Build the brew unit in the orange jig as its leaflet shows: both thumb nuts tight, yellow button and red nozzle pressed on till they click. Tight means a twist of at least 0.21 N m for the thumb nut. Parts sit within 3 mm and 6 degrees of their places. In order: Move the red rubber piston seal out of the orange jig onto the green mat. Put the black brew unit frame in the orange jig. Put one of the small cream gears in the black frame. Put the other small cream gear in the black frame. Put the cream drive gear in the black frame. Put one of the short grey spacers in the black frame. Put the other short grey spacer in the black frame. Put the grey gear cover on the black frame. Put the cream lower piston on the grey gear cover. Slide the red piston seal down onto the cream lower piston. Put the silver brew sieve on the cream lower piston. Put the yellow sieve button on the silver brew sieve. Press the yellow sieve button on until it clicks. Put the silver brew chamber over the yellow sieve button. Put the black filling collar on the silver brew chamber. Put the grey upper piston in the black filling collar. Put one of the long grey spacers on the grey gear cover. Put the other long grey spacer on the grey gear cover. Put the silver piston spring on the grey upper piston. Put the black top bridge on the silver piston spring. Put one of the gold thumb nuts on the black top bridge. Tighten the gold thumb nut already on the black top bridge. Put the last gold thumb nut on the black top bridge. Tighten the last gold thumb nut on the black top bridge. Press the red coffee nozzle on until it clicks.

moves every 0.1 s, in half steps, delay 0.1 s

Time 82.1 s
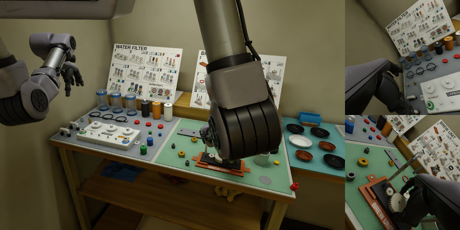C528 R550632415514599502505498600026t514518624i523574625m505545563r488543555l472540550e529544322 L399583464500600500497500400096t515512623i526395624m505394625r484394622l460398603e414554364

Rt502506499i500494499
Rt501500500i500500499
Rt500499500i500501500
hold
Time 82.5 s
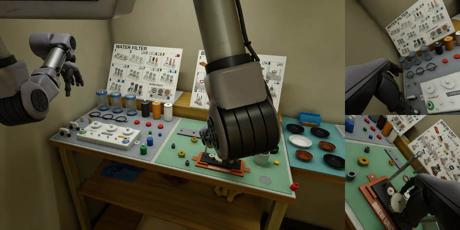C528 R550633415514599502505498600029t514517624i523576625m505545563r488543555l472540550e529544323 L400583464500600500497500400096t515512623i526395624m505394625r484394622l460398603e414554364

Rt500499500
Rt500497500i500502500
Rt501493500i501506500m500499503r500499503l500499503
Rt501491500i501509500m500498507r500497506l500499504
Rm500498507r500498507l500499504
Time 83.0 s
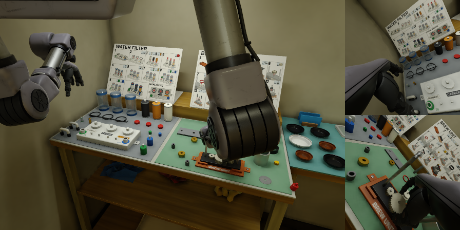C528 R550632415514599502505498600036t515512624i524581626m505544565r488542557l472539552e529544323 L400583464500600500497500400096t515512623i526395624m505394625r484394622l460398603e414554364

Rt500496500m500500506r500499506l500499505
Rm500500505r500500504l500499504
Rr500500503l500499504
Rm500500502
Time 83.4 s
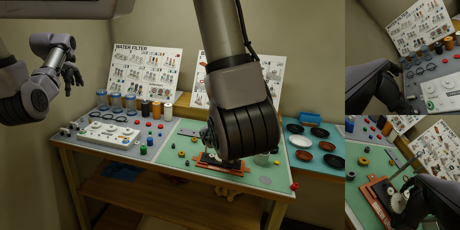C528 R550632415514599502505498600044t515506624i524586626m505543573r489540565l473538558e529544323 L399583464500600500497500400096t515512623i526395624m505394625r484394622l460398603e414554364

hold
hold
R500470500
R500436500
R501410501
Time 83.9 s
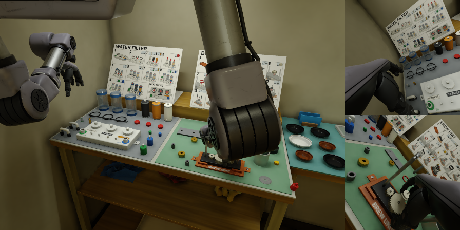C528 R550628415514599502505498600044t515506624i524586626m505543574r489540566l473538560e531541320 L399583464500600500497500400096t515512623i526395624m505394625r484394622l460398603e414554364

R501400501
R500396500
R494398503
R472422520498502507500
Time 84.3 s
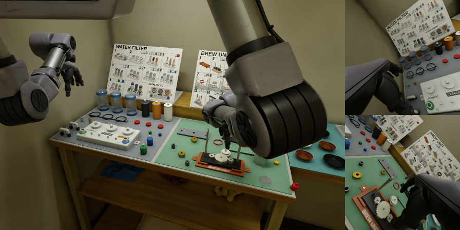C528 R550606415514599502505498600044t515506624i524586626m505543574r489540566l473538560e542532313 L400583464500600500497500400096t515512623i526395624m505394625r484394622l460398603e414554364

R446448536499504517500i500499500
R426476549501504521500t500504500i500495500
R420498552499502523500t500508500i499492500
R411506557499502525500t500510500i499490500
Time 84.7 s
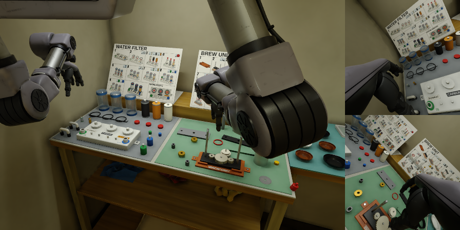C528 R538597423502600501508499600040t515508624i524583626m505543574r489540566l473538560e529542319 L400583464500600500497500400096t515512623i526395624m505394625r484394622l460398603e414554364

R414508557500504524500t500509500i499489500
R414508557500504524500t500508500i499489500
R419512553500504524500t500508500i500495500
R430534545501504521500t500505500i500498500
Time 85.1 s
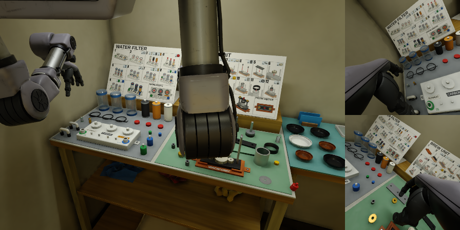C528 R518599436484599501510500599022t515519624i522569626m505543574r489540566l473538560e508551332 L399583464500600500497500400096t515512623i526395624m505394625r484394622l460398603e414554364

R446558533499502517500t500503499i499492498m500500499l500500499
R471570519t500499500i500498500m500500501l500500499
R493574507t500502500m500500501l500500501
R500576500t500505499i500498499m500501500l500500501
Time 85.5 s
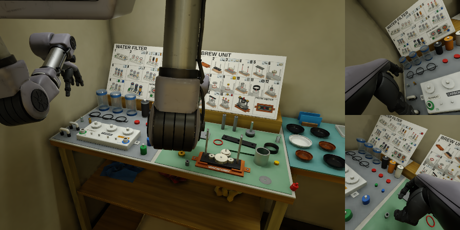C528 R508611442474597501511502599017t515523624i522565625m505543574r489540566l473538559e503553339 L399583464500600500497500400096t515512623i526395624m505394625r484394622l460398603e414554364

R501574499t501513497i499488496m500500497r500500498l500500498
R501568499t500501500i500501500m500500499r500499500l500500499
R500560497t500501501i500500501
R500536500t499495502i500507502m500500502r500500501l500500501
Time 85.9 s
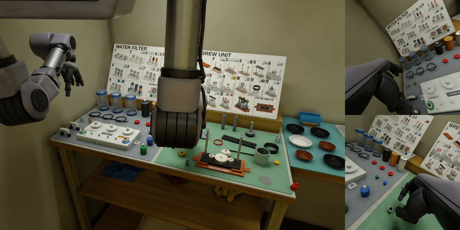C528 R508627442474597501511502599008t516530623i522562624m505544573r489540565l473537558e504554342 L400583464500600500497500400096t515512623i526395624m505394625r484394622l460398603e414554364

Ri500504501m500500501l500500501
hold
hold
R487514498
